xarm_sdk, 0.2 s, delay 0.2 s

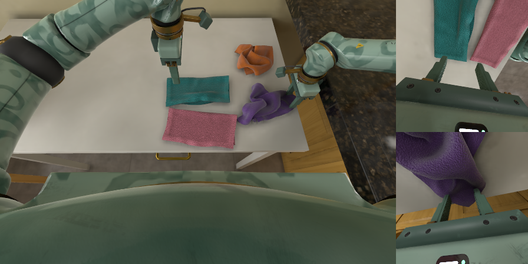R 474 -364 801, -1 -14 -99, 100 0 -1, 50. L 482 65 939, 0 -1 -100, -100 0 0, 63. Base. Head 0 69. Camera 145 0 1291, 36 0 -93, 0 -100 0
right.set_servo_cartesian([474.4, -363.8, 801.1, -179.5, 8.3, 89.8])
right.set_gripper_position(387)
left.set_servo_cartesian([482.3, 64.9, 939.2, 179.8, -0.4, -90.1])
left.set_gripper_position(483)
base.move(0.0, 0.0, 0.0)
head.move(0.1, 68.8)

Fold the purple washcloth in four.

right.set_servo_cartesian([473.9, -364.6, 796.5, -179.5, 8.3, 89.8])
left.set_servo_cartesian([482.4, 65.0, 939.2, 179.8, -0.4, -90.1])
base.move(0.0, -0.1, 0.0)
